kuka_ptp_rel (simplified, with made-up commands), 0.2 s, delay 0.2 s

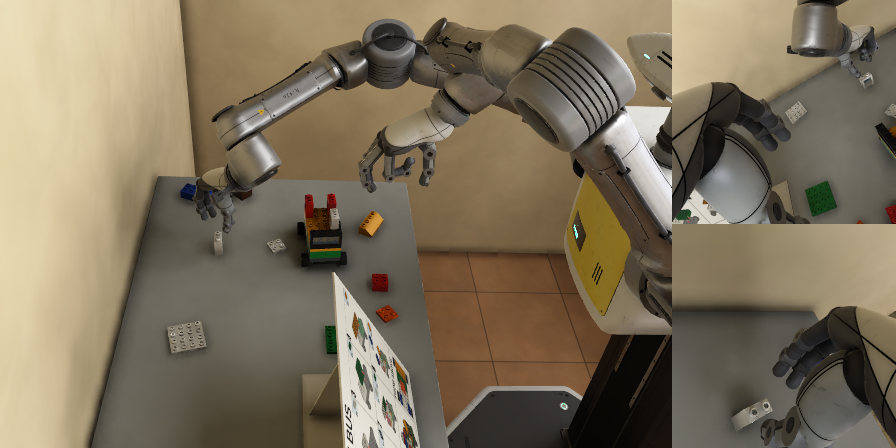R joints 89 43 -93 63 -114 75 -86, 783 -247 86, 0 0 -100, 66 -75 0, 40, tips 14 23 134, 26 81 135, 7 78 135, -11 44 71. L joints 139 32 -100 106 -80 71 -74, 457 -88 323, 0 -1 -100, -99 -15 0, 75, tips 11 -5 133, 26 -97 135, 7 -96 135, -11 -43 71. Torso joints 615. Base. Camera 642 878 1076, -7 -75 -66, -100 4 6

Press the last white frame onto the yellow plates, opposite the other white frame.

R: PTP_REL {A1 -0.82, A2 2.15, A3 0.51, A4 1.96, A5 0.13, A6 -5.04, A7 -6.55}
R: GRIP(35.4)
R: SET_thumb({thumb_x 0.2, thumb_y -2.9, thumb_z 0.8})
R: SET_index({index_x 0.0, index_y 0.6, index_z 0.0})
R: SET_middle({middle_x 0.0, middle_y 1.1, middle_z 0.8})
L: GRIP(75.7)
